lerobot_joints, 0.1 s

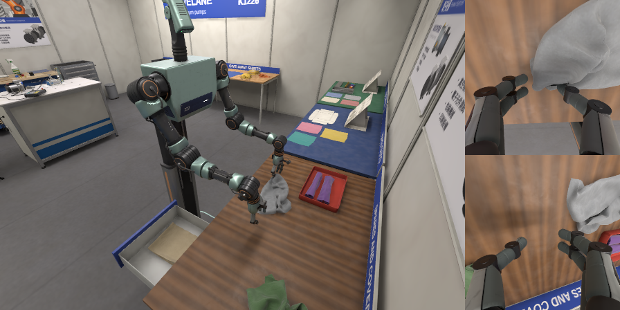R joints 21 -7 67 11 -83 -93, 551 -106 937, 9 31 -95, -9 95 30, 50, tips 0 -34 146, 12 33 147, -12 33 147. L joints 8 12 73 12 -81 82, 455 329 863, 0 0 -100, -8 -100 0, 46, tips 0 32 145, 12 -31 147, -12 -31 147. Torso joints 934. Base. Camera 828 -725 1716, -47 69 -55, 83 56 -2
{"right_j1.pos": 21.2, "right_j2.pos": -7.3, "right_j3.pos": 67.3, "right_j4.pos": 10.9, "right_j5.pos": -82.6, "right_j6.pos": -92.7, "right_grip.pos": 39, "right_thumb_x.pos": 0.0, "right_thumb_y.pos": -33.8, "right_thumb_z.pos": 145.6, "right_index_x.pos": 11.5, "right_index_y.pos": 33.1, "right_index_z.pos": 146.9, "right_middle_x.pos": -11.5, "right_middle_y.pos": 32.6, "right_middle_z.pos": 147.2, "left_j1.pos": 8.2, "left_j2.pos": 11.8, "left_j3.pos": 72.5, "left_j4.pos": 11.9, "left_j5.pos": -80.6, "left_j6.pos": 81.7, "left_grip.pos": 37, "left_thumb_x.pos": 0.0, "left_thumb_y.pos": 32.4, "left_thumb_z.pos": 145.5, "left_index_x.pos": 11.5, "left_index_y.pos": -31.0, "left_index_z.pos": 146.6, "left_middle_x.pos": -11.5, "left_middle_y.pos": -30.9, "left_middle_z.pos": 146.6, "t1.pos": 933.6, "forward.pos": 0.0, "left.pos": 0.0, "turn_left.pos": 0.0}

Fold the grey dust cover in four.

{"right_j1.pos": 21.2, "right_j2.pos": -7.3, "right_j3.pos": 67.3, "right_j4.pos": 10.9, "right_j5.pos": -82.6, "right_j6.pos": -92.7, "right_grip.pos": 39, "right_thumb_x.pos": 0.0, "right_thumb_y.pos": -34.0, "right_thumb_z.pos": 145.5, "right_index_x.pos": 11.5, "right_index_y.pos": 33.3, "right_index_z.pos": 146.8, "right_middle_x.pos": -11.5, "right_middle_y.pos": 32.7, "right_middle_z.pos": 147.1, "left_j1.pos": 5.4, "left_j2.pos": 14.1, "left_j3.pos": 79.8, "left_j4.pos": 14.1, "left_j5.pos": -85.1, "left_j6.pos": 82.7, "left_grip.pos": 43, "left_thumb_x.pos": 0.0, "left_thumb_y.pos": 36.4, "left_thumb_z.pos": 145.4, "left_index_x.pos": 11.5, "left_index_y.pos": -35.2, "left_index_z.pos": 146.6, "left_middle_x.pos": -11.5, "left_middle_y.pos": -35.2, "left_middle_z.pos": 146.6, "t1.pos": 933.6, "forward.pos": 0.0, "left.pos": 0.1, "turn_left.pos": 0.0}
